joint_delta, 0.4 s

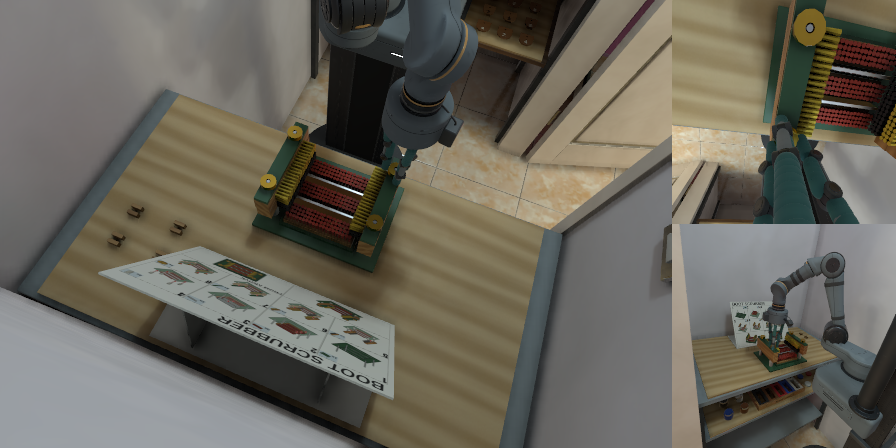R joints -3 -36 11 120 -15 58 -28, 433 192 149, -1 0 -100, 79 -61 -1, 27. Torso joints 758. Base. Camera 887 208 838, -40 -11 -91, -37 93 5

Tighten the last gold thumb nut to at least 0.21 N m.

R439588481527501486966494
